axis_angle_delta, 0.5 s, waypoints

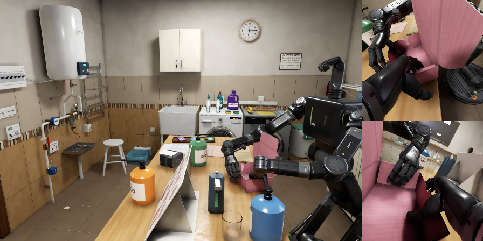R 546 -3 894, -14 49 -86, 36 83 42, 84, tips 31 -4 123, 21 96 125, 4 95 125, -13 96 121, -27 94 107. L 449 109 894, -37 -4 -93, -1 100 -3, 78, tips 15 -1 124, 21 -93 125, 4 -93 125, -12 -94 122, -27 -93 108. Base. Camera 1082 1211 1537, -16 -96 -23, -99 17 -1

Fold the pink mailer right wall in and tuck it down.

right position: -0.4 0.4 -1.6; rotation: 0.79 -0.61 0.07 2.2; gripper: 8.1; thumb: -1.6 0.3 0.1; index: 0.0 -0.1 0.0; middle: 0.0 -0.1 0.0; ring: 0.0 0.0 0.0; little: -0.1 0.3 -0.1
left position: 0.1 0.0 -0.1; rotation: 0.08 1.00 0.03 0.1; gripper: 2.2; thumb: 0.5 -3.9 -0.1; index: 0.4 2.5 -0.1; middle: -0.1 1.6 0.2; ring: -0.2 1.3 0.1; little: -0.5 0.2 0.1
base: 0.0 0.0 0.0
